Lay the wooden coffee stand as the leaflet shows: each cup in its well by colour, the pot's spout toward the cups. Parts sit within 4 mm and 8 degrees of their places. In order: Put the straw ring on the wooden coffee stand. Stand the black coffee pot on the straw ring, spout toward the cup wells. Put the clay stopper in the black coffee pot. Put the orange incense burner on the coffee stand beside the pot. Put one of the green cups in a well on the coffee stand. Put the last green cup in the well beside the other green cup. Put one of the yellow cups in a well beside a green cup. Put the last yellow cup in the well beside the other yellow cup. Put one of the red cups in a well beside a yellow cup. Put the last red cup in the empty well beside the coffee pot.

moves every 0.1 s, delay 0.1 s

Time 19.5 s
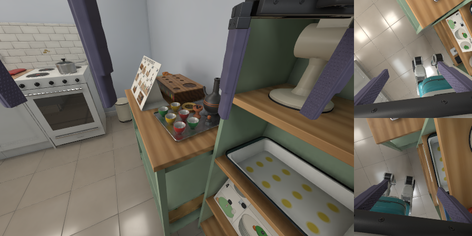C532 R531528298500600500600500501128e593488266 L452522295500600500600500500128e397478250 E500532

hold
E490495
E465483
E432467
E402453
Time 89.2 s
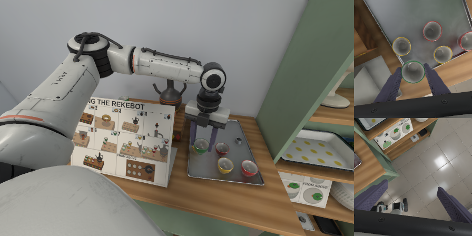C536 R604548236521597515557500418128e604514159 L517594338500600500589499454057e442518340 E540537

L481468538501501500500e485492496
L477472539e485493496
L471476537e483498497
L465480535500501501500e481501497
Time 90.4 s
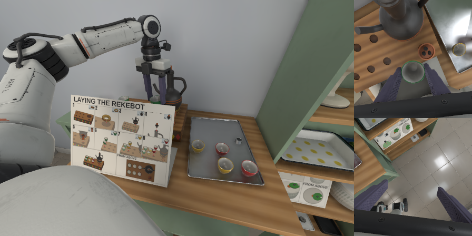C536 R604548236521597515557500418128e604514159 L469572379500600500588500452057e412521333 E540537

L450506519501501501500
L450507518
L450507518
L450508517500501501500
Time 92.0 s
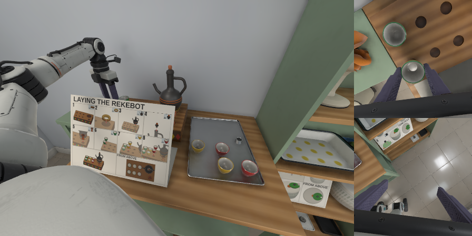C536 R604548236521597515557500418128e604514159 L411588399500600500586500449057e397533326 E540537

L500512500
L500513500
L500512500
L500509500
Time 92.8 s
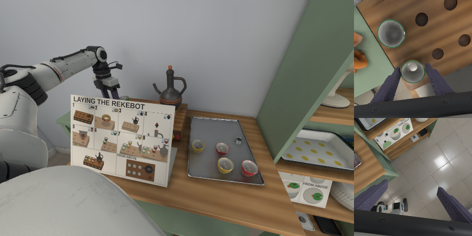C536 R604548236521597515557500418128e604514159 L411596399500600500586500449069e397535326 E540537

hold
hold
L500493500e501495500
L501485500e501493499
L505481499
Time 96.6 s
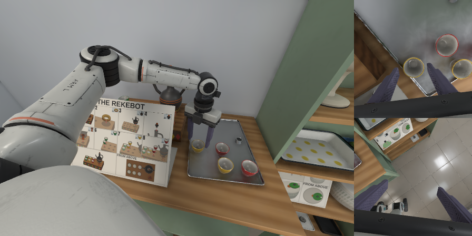C536 R604548236521597515557500418128e604514159 L518609353500600500580500441073e445525342 E540537

L500516500
L500509500
hold
L500500500
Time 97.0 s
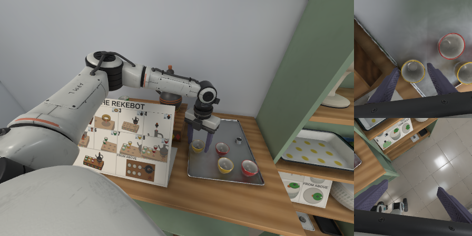C536 R604548236521597515557500418128e604514159 L518615353500600500580500441073e446528342 E540537

L500500500500500500460
L500500500500500500460
L500500500500500500460
hold
L500500500500500500460
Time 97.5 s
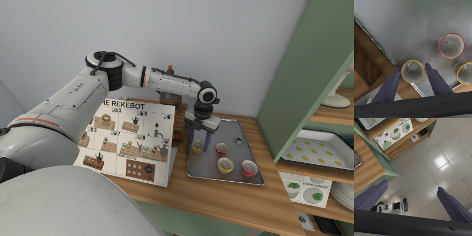C536 R604548236521597515557500418128e604514159 L518615353500600500580500441058e446528342 E540537

L500500500500500500490
L500500500500500500490
L500500500500500500490
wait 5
L500492500
L499484501e498489498
L497475502e496488498
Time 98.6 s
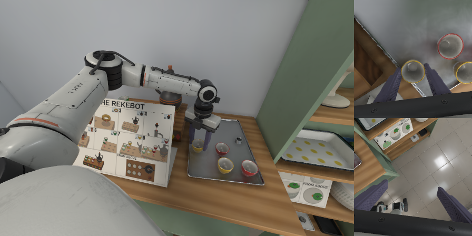C536 R604548236521597515557500418128e604514159 L518613353500600500580500441058e446528342 E540537

L494467504e491486497
L489460508500501500500
L484456511500503500500
L480456514500503501500
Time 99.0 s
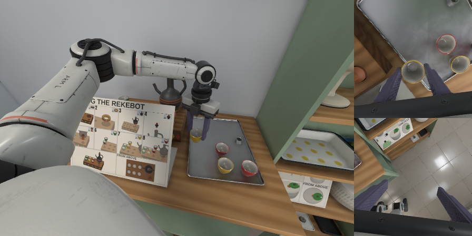C536 R604548236521597515557500418128e604514159 L514598355501600500580500439058e442521341 E540537

L476459516500503501500
L472463517500503501500
L468466518500503501500e479492494
L464471519500503500500e476494493
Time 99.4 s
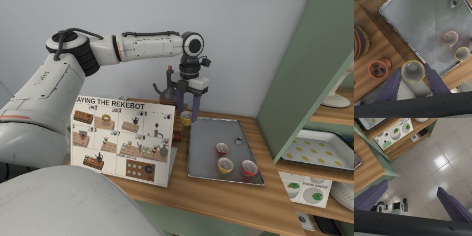C536 R604548236521597515557500418128e604514159 L503580363500600500577500436058e433517338 E540537

L460478520500504500500e475499494
L456485521500504501500e475504494
L455491522500504501500e476507494
L454498521500504501500e475509493
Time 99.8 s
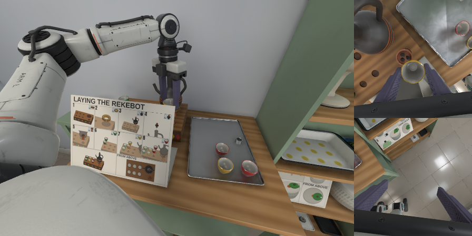C536 R604548236521597515557500418128e604514159 L484571372501600500572500431058e421517335 E540537

L454502521500503501500
L454506521500503501500
L455509520500504501500
L455510520501504500500
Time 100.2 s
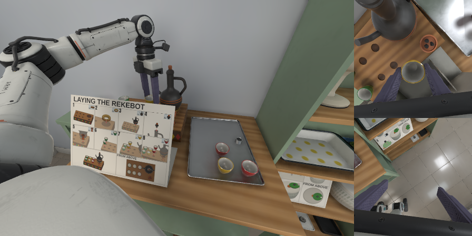C536 R604548236521597515558500418128e604514159 L464572381500600499568499427058e411522332 E540537

L455510521501503500500
L455512520500503501500
L456514520500503501500e491506496
L460518518501502501500e491507496
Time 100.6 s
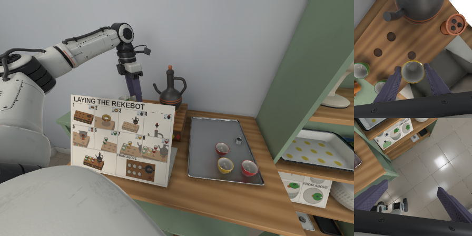C536 R604548236521597515557500418128e604514159 L443578390500600499564499423058e403527330 E540537

L466521515e492507496
L477521511501501500500
L489518506
L496511502
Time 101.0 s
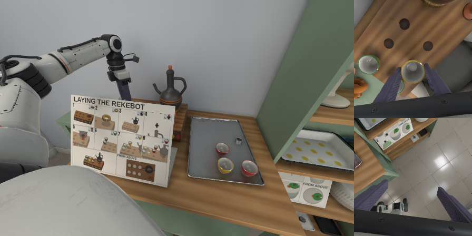C536 R604548236521597515557500418128e604514159 L430587396501600500563499422058e400530328 E540537

hold
hold
hold
hold
L500506500
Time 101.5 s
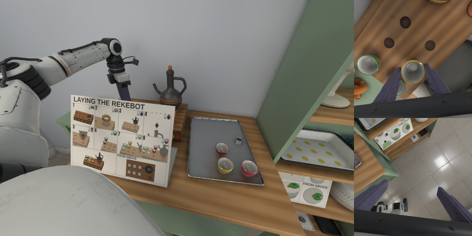C536 R604548236521597515557500418128e604514159 L430588396500600500563500422058e400531328 E540537

L500513499
L499514499
L499512500
L500509500
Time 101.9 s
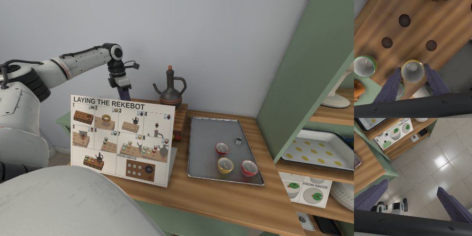C536 R604548236521597515557500418128e604514159 L430593396500600500563500422058e399532327 E540537

L500506500500500500511
L500503500
hold
hold
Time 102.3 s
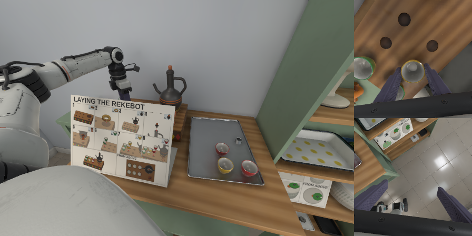C536 R604548236521597515557500418128e604514159 L430596396500600500563500422067e399533327 E540537

hold
hold
L500493500
L501485500
L505481499
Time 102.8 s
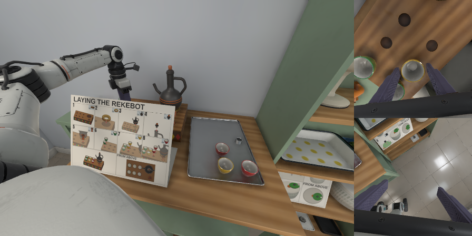C536 R604548236521597515557500418128e604514159 L430593396500600500563500422069e399533327 E540537

L509480497
L521481493
L533483488500499500500
L542486485501498499500e508490504
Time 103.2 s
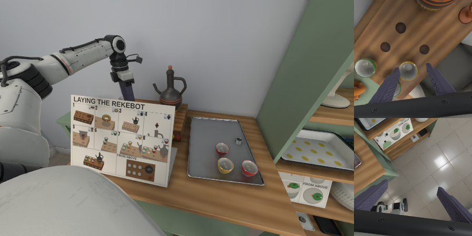C536 R604548236521597515557500418128e605514159 L437585393500600500563500422069e400531328 E540537

L547488483501497498500
L548490481502496497500
L548493480502496497503
L548495479502496497500
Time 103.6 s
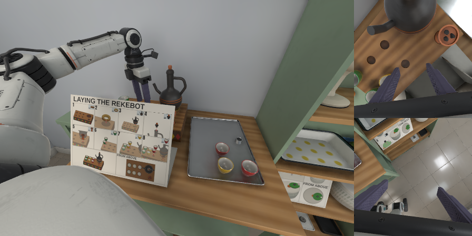C536 R604548236521597515557500418128e604513159 L457580386503600504567501426069e404527330 E540537

L547497478502495496500
L547499477503494496500e511491504
L546501476503495496500e513491505
L546501476503495496500e515490505
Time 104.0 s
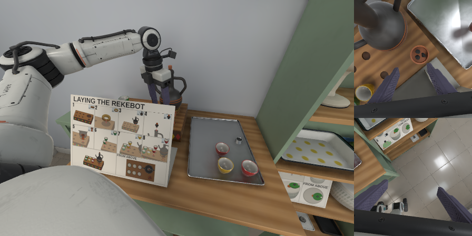C536 R604548236521597515557500418128e604513159 L479579376507599509573501431072e409524332 E540537

L546502476503494496500
L546503475503494496500
L545504475504494496500
L544505475504495496500
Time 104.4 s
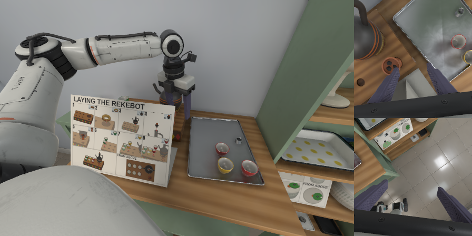C536 R604548236521597515557500418128e604514159 L499580365511598515579501438072e418519335 E540537

L544507473503495496500e530489505
L542510472503494496500e532489504
L540513471504495496500e534492503
L537517469504495497500e537494502
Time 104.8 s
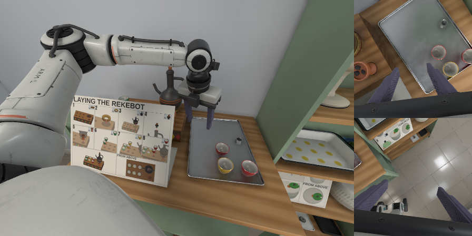C536 R604548236521597515557500418128e604514159 L518584353514596522584501445072e432515338 E540537

L535519468503495497500e538497501
L533522468503496497500e540499499
L530525469503496498500e542501497
L526528472503496498500
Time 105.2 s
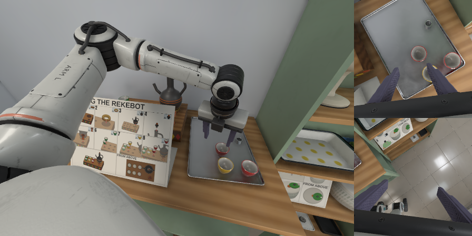C536 R604548236521597515557500418128e604513159 L534593338515595529587501452072e450513338 E540537

L522530476502497498500
L513528484
L506522493
L503511498
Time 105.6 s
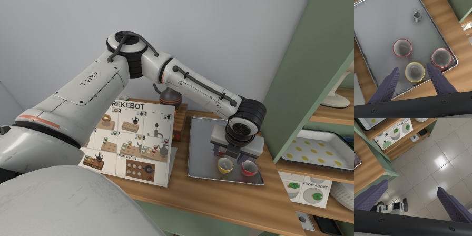C536 R604548236521597515557500418128e604513159 L542606330515594532589501455072e466517337 E540537

L501503499
hold
hold
L499509501
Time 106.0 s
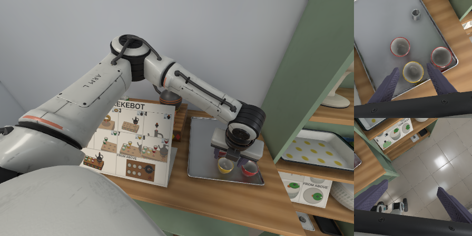C536 R604548236521597515557500418128e604514159 L542607329516594532589500455072e467519337 E540537

L498517501
L499519500e503506501
L500516499
L500509500
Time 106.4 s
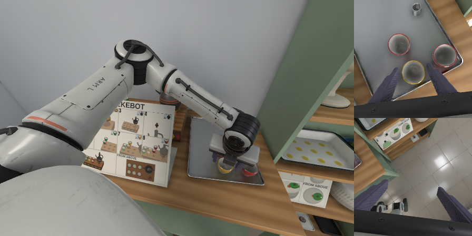C536 R604548236521597515557500418128e604514159 L542614329516594532589500455072e468521337 E540537

hold
hold
L500499500500500500460
L500499500500500500460
L500500500500500500460
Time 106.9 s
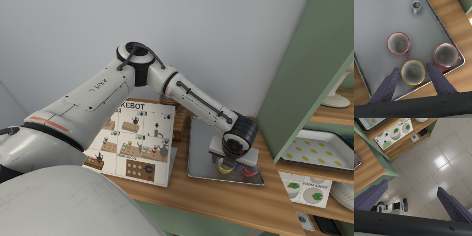C536 R604548236521597515557500418128e604514159 L542615329516594532589500455072e469522337 E540537

hold
hold
L500500500500500500490
L500500500500500500490
L500500500500500500490
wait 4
L500492500
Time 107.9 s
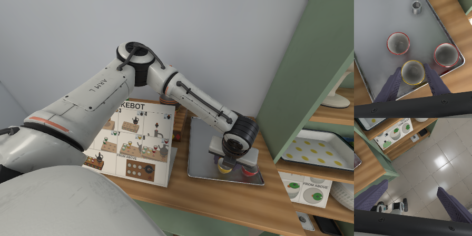C536 R604548236521597515557500418128e604514159 L542615329516594532589500455057e469522337 E540537

L499483500
L496474504
L491467509
L483463516500501500500e470482501
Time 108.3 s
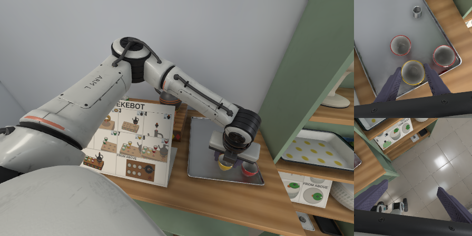C536 R604548236521597515557500418128e604514159 L541609330516593532589500455057e466519337 E540537

L477463523e462484502
L473466528500502500500e457490502
L470469530500503500500e455494500
L469472531500504501500e455499499
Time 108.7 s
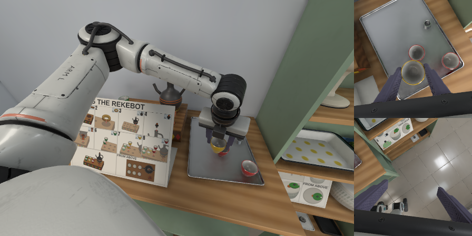C536 R604548236521597515558500418128e604514159 L532593339517593531588499453057e449513338 E540537

L468474532500504501500e457502497
L467476533501504500500e459504495
L466478534501504500500e461507494
L465481534500505501500e465509493
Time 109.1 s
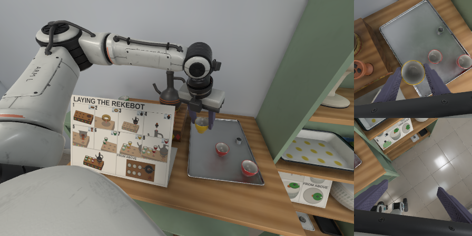C536 R604548236521597515558500418128e604514159 L517580353520593530585499447057e429514336 E540537

L465483534500505501500
L464486535501505501500
L463487535501505500500
L461489533500505500500
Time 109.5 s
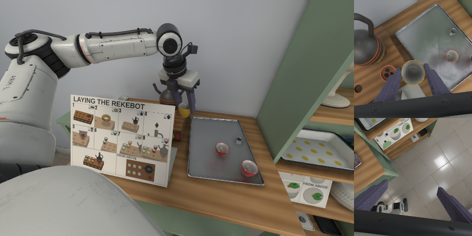C536 R604548236521597515558500418128e604514159 L501573369522593528580500440057e414519333 E540537

L460491532500505501500
L460492532501505501500e483508492
L459493532501505500500e484508492
L459495531501505500500e487508493
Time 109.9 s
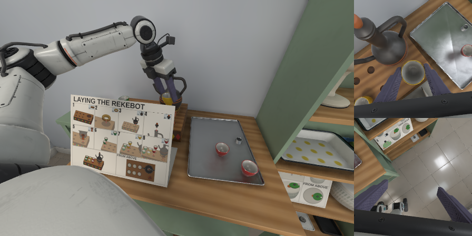C536 R604548236521597515558500418128e604514159 L483568383524594526575499434057e404524329 E540537

L458497530501505501500e491506495
L458499530501505501500e493505496
L458502531501505500500
L459507531500504500500
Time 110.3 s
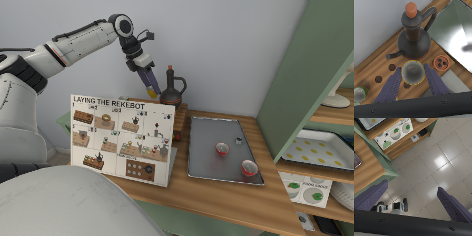C536 R604548236521597515557500418128e604514159 L465567397526593524569499428057e400527327 E540537

L460512531500504501500
L463517532501503501500
L466522531501503501500
L471528527
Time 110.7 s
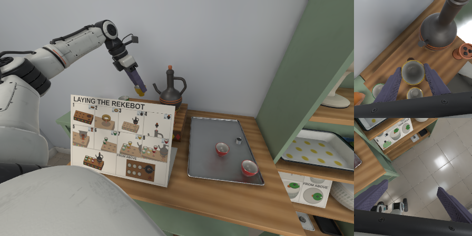C536 R604548236521597515557500418128e604514159 L447572411528593522564498423057e401529328 E540537

L477532523
L486529515
L494522507
L498512503
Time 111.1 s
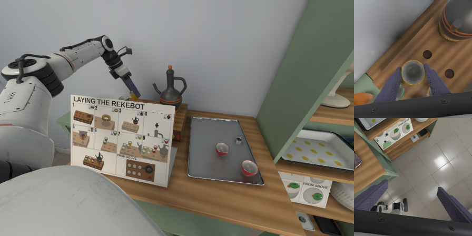C536 R604548236521597515557500418128e604514159 L436585420528594522563499422057e406531332 E540537

L499504501501500500500
hold
hold
L501506500e500497499
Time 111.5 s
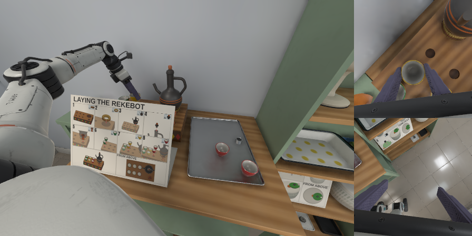C536 R604548236521597515557500418128e604514159 L435588421528593523563500422057e406532332 E540537

L501512500
L501513500
L500512500
L500509500
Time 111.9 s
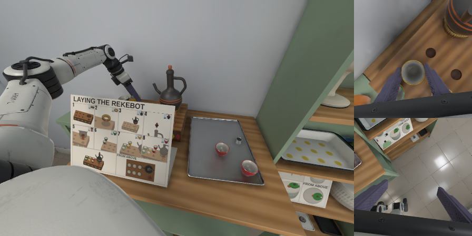C536 R604548236521597515557500418128e604513159 L436592421528593523563500422057e405532331 E540537

L501506500500500500512
hold
L500500500
hold
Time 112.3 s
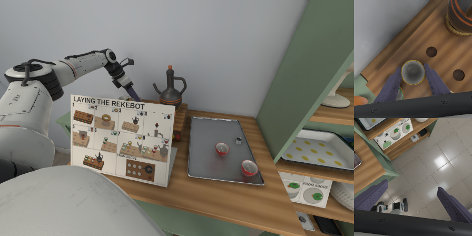C536 R604548236521597515557500418128e604513159 L436595421528593523563500422057e405533332 E540537

hold
hold
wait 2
L500493500
L501485499
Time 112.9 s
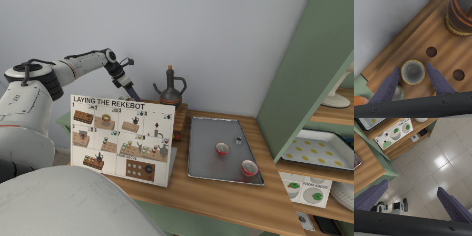C536 R604548236521597515557500418128e604513159 L436595421528593522563500422069e405533332 E540537

L504480497
L508479493499499501500
L517479485499498501500
L528480478499498501500
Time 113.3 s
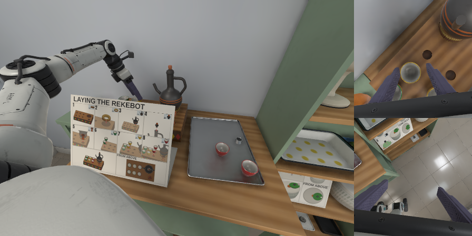C536 R604548236521597515557500418128e604513159 L438586419527594522564500423069e405531331 E540537

L534483472498497502500
L538486468497497502500
L539489467497497502500
L539491467497496502500e504492502
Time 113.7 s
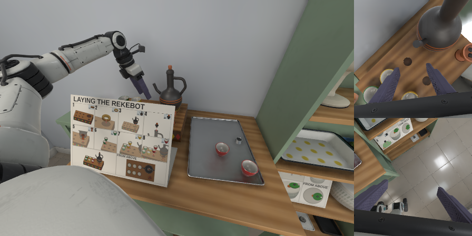C536 R604548236521597515557500418128e604513159 L454579406523595522567500426069e401530328 E540537

L539494466497496502500e507488503
L540496465496496502503
L540498465496496502500
L540499465496496503500
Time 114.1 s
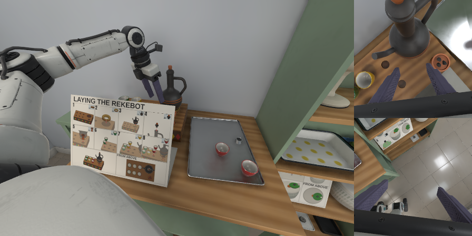C536 R604548236521597515557500418128e604514159 L472576391518597519572500431069e403526329 E540537

L539501465496496503500
L540503466496496502504
L541505467496495502500e526485508
L541506468496495502500e531484508
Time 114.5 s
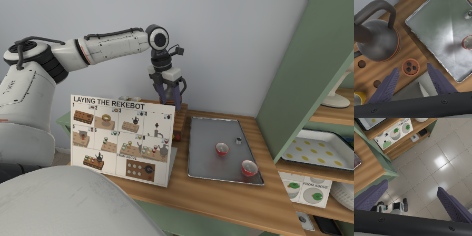C536 R604548236521597515557500418128e604513159 L490577375512598515577500436073e412521333 E540537

L542506469497495502500e535487508
L542509469496496502500e538489507
L542510471496496502500
L543511472496496502500
